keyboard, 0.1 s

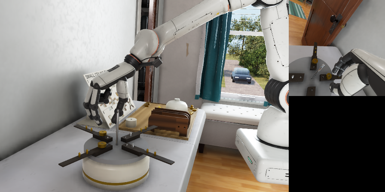R -111 270 807, -5 100 -2, -93 -6 -37, 32, tips 21 40 177, 34 93 178, 9 93 178, -14 58 94, -30 56 84. Base. Camera 432, 1 23 97, 100 -5 0

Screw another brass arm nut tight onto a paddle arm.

> d9 r2 w26 e4 l1
